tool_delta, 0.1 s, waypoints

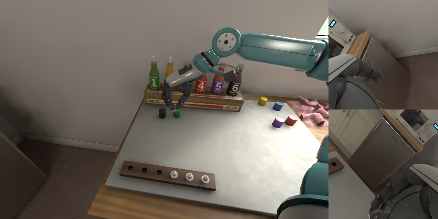R 33 284 377, -11 99 -1, -99 -11 -2, 4, tips 15 36 124, 24 54 125, 7 55 126. L -486 124 -90, 0 100 0, 58 0 -81, 96, tips 15 12 123, 21 -106 124, 4 -106 125. Base. Head -36 39. Camera 446, 0 63 78, 100 0 0

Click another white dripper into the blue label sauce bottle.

R412478451500496534496t500509497i499496498m499494498 L500500500500500500500 B500500500 E501500
